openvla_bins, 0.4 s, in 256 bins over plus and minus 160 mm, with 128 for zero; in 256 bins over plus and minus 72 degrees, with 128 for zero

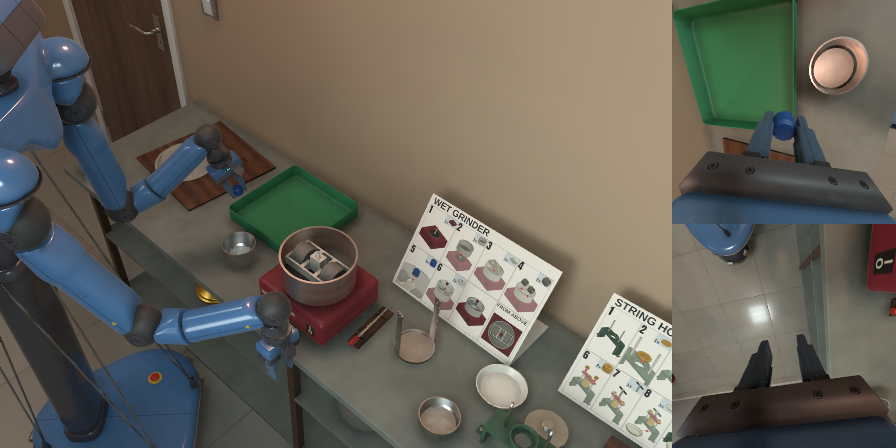R -135 347 1603, 0 72 69, 70 -49 52, 36. L -300 -104 2002, 25 62 75, -80 57 -20, 31. Base. Camera 2278, 0 -72 -69

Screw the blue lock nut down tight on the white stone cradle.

128 128 128 128 128 128 99 180 158 77 119 124 116 1 128 128 128
